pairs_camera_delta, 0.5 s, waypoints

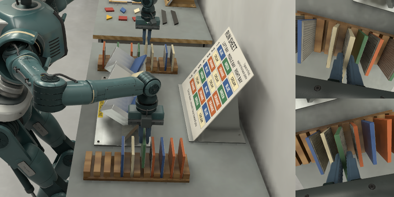R -12 132 1364, -6 84 54, 100 3 7, 9. L -7 -270 1990, -7 84 54, -100 -3 -7, 9. Base. Camera 982, 7 -84 -54

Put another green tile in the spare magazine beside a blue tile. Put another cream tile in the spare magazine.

R: position x=+2 y=-29 z=-16 rotation rx=+0.5 ry=-0.2 rz=+0.4 grip=-9 | L: position x=+2 y=-28 z=-22 rotation rx=-0.7 ry=-0.3 rz=+0.3 grip=-9
